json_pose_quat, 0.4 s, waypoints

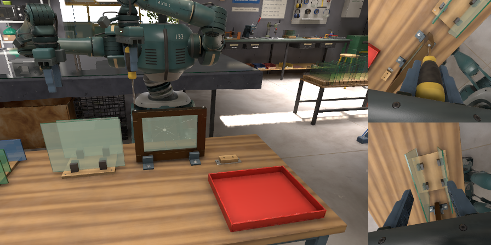R 373 -386 1072, 0 0 -100, -100 1 0, 57. L 389 -140 1131, 2 -1 -100, -90 -44 -1, 29. Base. Camera 1179 -109 1279, -90 16 -41, 18 98 1
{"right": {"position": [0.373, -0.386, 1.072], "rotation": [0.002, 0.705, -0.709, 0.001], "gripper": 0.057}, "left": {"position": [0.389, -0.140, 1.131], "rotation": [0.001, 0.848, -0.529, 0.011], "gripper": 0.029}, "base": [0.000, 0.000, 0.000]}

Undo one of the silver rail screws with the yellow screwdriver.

{"left": {"position": [0.389, -0.139, 1.127], "rotation": [0.001, 0.832, -0.555, 0.009], "gripper": 0.001}}
